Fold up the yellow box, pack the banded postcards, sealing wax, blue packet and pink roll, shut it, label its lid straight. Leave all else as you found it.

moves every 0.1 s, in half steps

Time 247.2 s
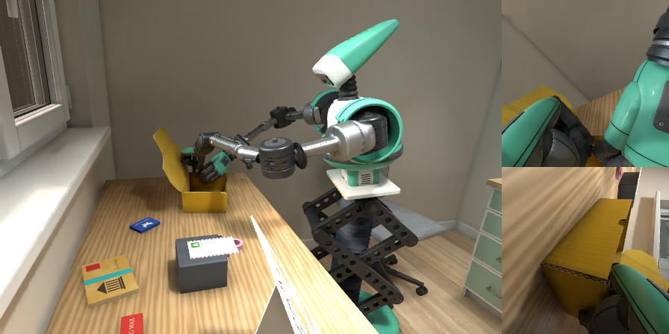C517 R458614547421561507499510400005t511539621i521558624m505559624r487559622l472559610e541559634 L448602543484596521558526423000t521456581i517452624m506457574r490460566l478461560e520559448

L496532494i500499500
hold
Rt507520491i499490496m500495498r500497499 Ll500501500
R496512504t503507498i500496499m500498500r500499500 Li499496501
R496508504t500499500i500501500m500501500r500501500l500501500 L496534494
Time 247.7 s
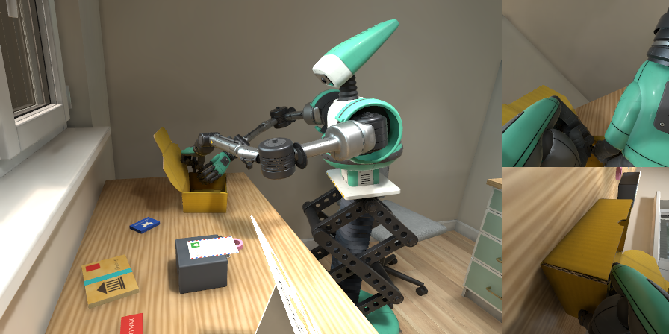C517 R458614547421561507499510400005t511539622i521559624m505559625r487559622l472559610e541559634 L448602543484596521558527423000t521456581i517452624m506457574r490460566l478461560e520559448

R496504504t500499500i500501500m500501500r500501500l500502500
R494500504t501499500i500502500m500502500r500502500l500503500 Li499495502
Rt501499500i500502500m500503500r500503500l500503500 Li500501500
Rt501493500i500506500m500506500r500507500l500507500 Li499497501
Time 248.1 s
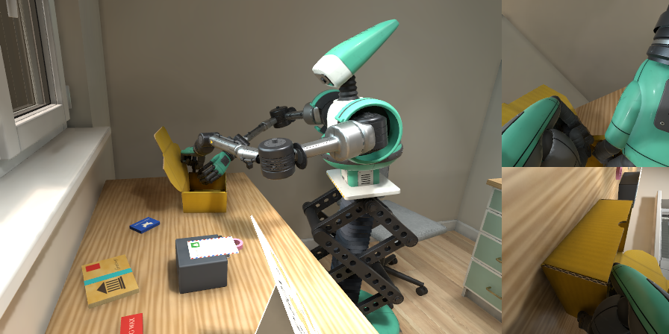C517 R458614547422562508499510401010t511536622i521561625m505562625r487561622l472562610e541559634 L448602543484596521558527423000t521456581i517451625m506457574r490460566l478462560e520559448

Rt502486501i500512500m500511500r501509499l500513500 Li499500500l500499500
Rt502482502i500515501m500514501r500513500l500514500 Li500499500
Rt502487502i500510501r500510500l501512500 Li499500500
Rt502492501r500508500 Li500502499
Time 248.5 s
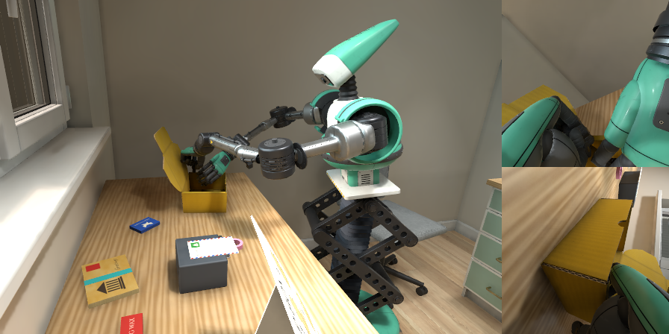C517 R458614547422562508498511401042t513519624i521576625m505576626r487574622l472577610e541559634 L448602543484596521558527423000t521456581i517452625m506457574r490460566l478461559e520559448

Ri500501500m499502500 Ll499500501
Ri500501500 Li500501499
Li500499500
Li499498501
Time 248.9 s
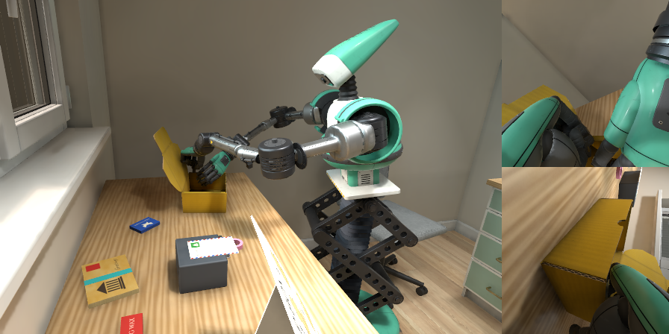C517 R458614547422562508498511401046t515516624i521577625m504578626r488578622l473580610e541559634 L448602543484596521558527423000t521456581i517452624m506457574r490460566l478461560e520559448

R498500500 Li500501499
R510482502 Li500499500
R524464502 Li500501499
R532452504 Li501504499
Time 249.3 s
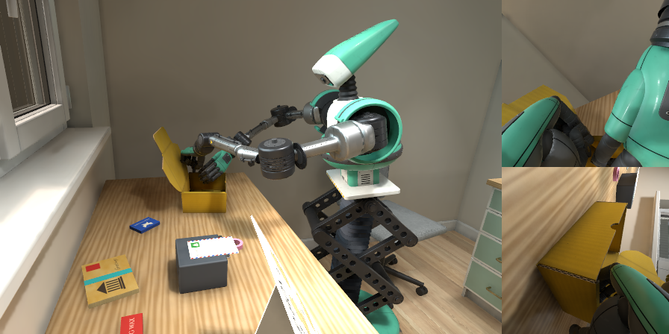C517 R461610548422562508498511401047t515516624i521577625m504578626r488578622l473580610e542557636 L447602543484596521558527423000t521456581i517452624m506457574r490460566l477461560e520559448

R532450504498500498500 Li501505498
R530452508496502488500 Li501506498
R528454512492504478500 Li500504499l501500500
R520462516488504470500 Li501508497
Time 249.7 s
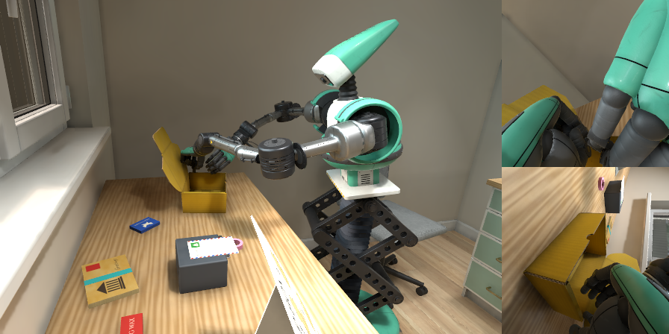C517 R468600549426567507498508400047t515516624i521577625m504578626r488578622l473580610e546552640 L447602543484596521558527423000t521456581i517453624m506457574r490460566l478461560e520559448

R512474520486504466500
R508480520486504464500 Li501508496
R506482518486506464500 Ll499500501
R506482518484506464500
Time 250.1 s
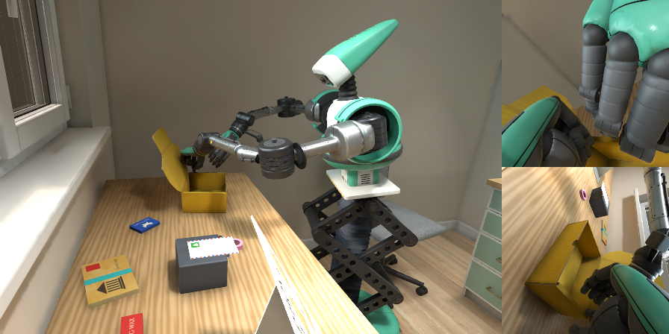C517 R472595553444583501496499400047t515516624i521577625m504578626r488578622l473580610e548547642 L447602543484596521558527423000t521456581i517454624m506457574r490460566l479461560e520559449

R506484518486504466500 Li501507497
R502490510490502478500
Li501508497
Li502509496
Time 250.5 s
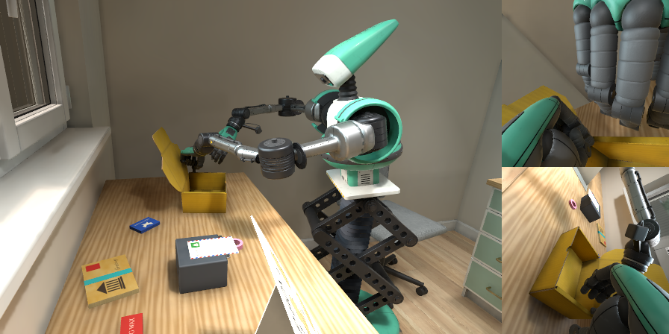C517 R474593555458590496493492401047t515516624i521577625m504578626r488578622l473580610e549547643 L447602543484596521558527423000t521456581i517454624m506457574r490460566l478461560e520559448

Li502511495l499500500
hold
Li501512494
hold
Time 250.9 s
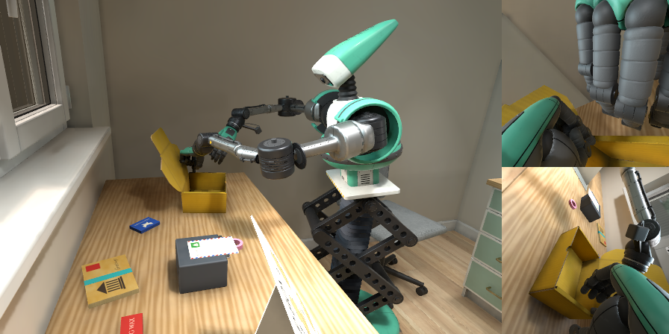C517 R473593555458591496493493401047t515516624i521577625m504578626r488578622l473580610e549547643 L447602543484596521558527423000t521456581i519454624m506457574r490460566l477461560e520559449

Li501514494
Li502512494
Li502510495
Li502511494
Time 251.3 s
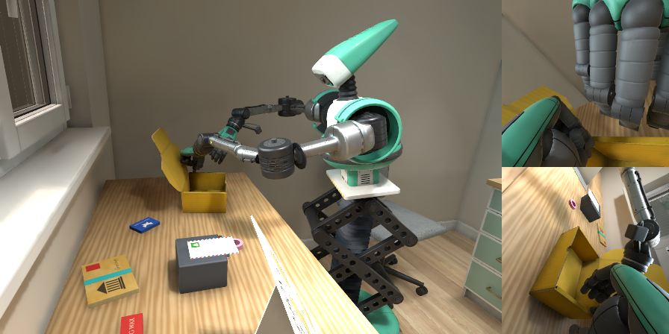C517 R474593555458590496493493401047t515516624i521577625m504578626r488578622l473580610e549547643 L447602544484596521558527423000t521457581i518456623m506457574r490460566l477461560e520559449

L504506490i502510495
R498502500 L510468486
R496498506500502494500 L520434472i499499500l501500500e506464462
R498490516500504490500 L538426448i498492504
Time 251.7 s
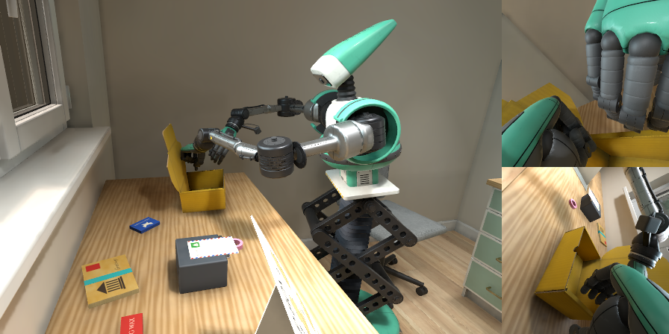C517 R473593555458591496493493401047t515516624i521577625m504578626r488578622l473580610e549547643 L448599541485597520559525423000t521457581i519464619m506457574r490460566l477461560e521556445

R500488524500504484500 L550450424498500498500i498490505
R498488526500504484500 L550468412496502494500i499492503
R496490526500504482500e496488498 L546480406492502492500
R494490528500506482500 L542488404488502490500i500498501
